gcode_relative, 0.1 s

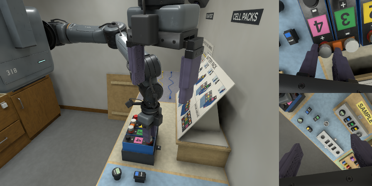R 604 -217 453, 2 6 -100, 85 -53 -2, 94. L 560 -6 130, 0 0 -100, 43 90 0, 30. Base. Camera 621 -468 563, -19 87 -45, 98 20 -2

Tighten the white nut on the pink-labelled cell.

T2 G91 G1 X0.1 Y0.3 Z-0.3 A0.0 B0.0 C10.8 S12.2
